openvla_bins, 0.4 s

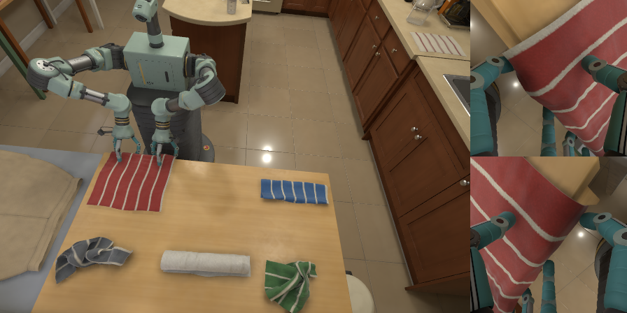R -519 -9 1184, -10 92 39, 3 -39 92, 86, tips 0 -53 147, 44 25 147, -44 25 146. L -340 9 1186, -10 92 38, -3 38 -92, 86, tips 0 52 147, 44 -25 147, -44 -25 147. Base. Camera 1848, 7 -57 -82

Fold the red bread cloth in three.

129 125 126 128 128 128 131 128 133 128 124 125 128 131 126 128 128 126 125 128 128 128 132 128 123 128 124 130 128 131 130 128 128 128 128
